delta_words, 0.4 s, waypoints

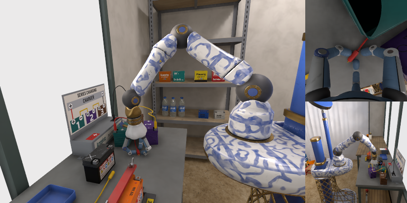R -75 392 609, 5 100 7, 93 -8 36, 26, tips 0 -21 132, 19 11 133, -18 11 133. Base. Camera 393, -1 26 97, 100 4 0

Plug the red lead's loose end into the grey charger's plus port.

R right 1 down 1 close 6t500503501i497498500m504497500
